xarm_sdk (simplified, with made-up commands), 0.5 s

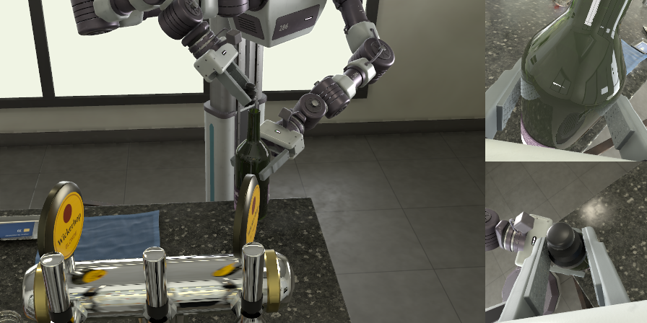R 385 -443 300, 61 33 -72, 47 -88 0, 35. L 393 -453 132, 6 -96 -27, -100 -7 0, 76. Camera 1294 -1377 938, -60 60 -52, 70 71 2
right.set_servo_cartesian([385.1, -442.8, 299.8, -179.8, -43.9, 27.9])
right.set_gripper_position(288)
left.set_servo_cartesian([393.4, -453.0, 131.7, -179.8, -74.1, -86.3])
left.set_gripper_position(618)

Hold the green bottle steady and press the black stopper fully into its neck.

right.set_servo_cartesian([401.6, -433.9, 287.3, -180.0, -44.2, 27.9])
right.set_gripper_position(216)
left.set_servo_cartesian([393.3, -452.8, 132.4, -179.7, -74.1, -86.5])
left.set_gripper_position(539)
